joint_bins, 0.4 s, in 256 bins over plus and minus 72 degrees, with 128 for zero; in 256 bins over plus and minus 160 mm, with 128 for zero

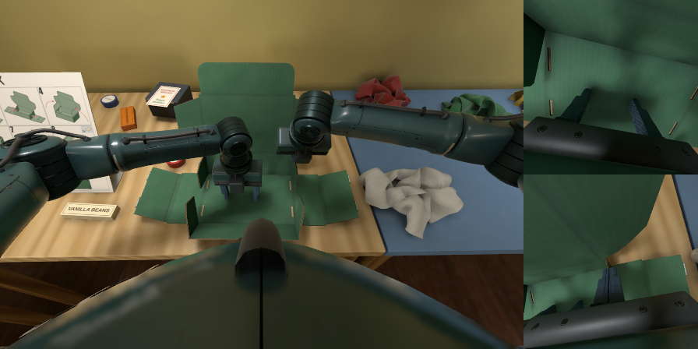R joints 73 30 -87 103 53 -81 76, 500 -90 94, 38 0 -92, -2 -100 0, 0. L joints 67 22 -89 92 68 -83 69, 435 54 15, 1 0 -100, -3 -100 0, 67. Torso joints 466. Base. Head 0 52. Camera 101 0 527, 62 0 -79, 0 -100 0

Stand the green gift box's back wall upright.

127 129 128 131 127 128 130 12 128 128 128 128 128 128 128 157 128 128 128 128 128 128
